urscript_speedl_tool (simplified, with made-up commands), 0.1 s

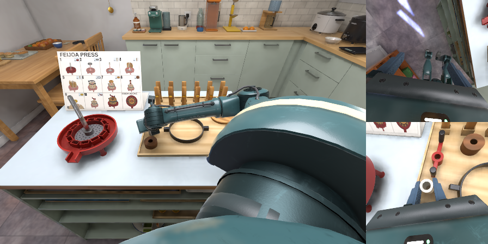R -143 467 504, -26 75 61, 91 -1 40, 29. L -438 171 -9, 0 100 0, 65 0 76, 110. Base. Head -50 41. Camera 513, 0 66 75, 100 0 0

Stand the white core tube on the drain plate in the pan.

right: speedl(in_tool([0.032, 0.004, -0.054, 0.00, 0.00, 0.00]), a=5)
right: rq_move(211)
left: speedl(in_tool([0.000, 0.000, 0.000, 0.00, 0.00, 0.00]), a=5)
left: rq_move(0)
set_base([0.000, 0.000, 0.00])
set_head([0.00, 0.00])
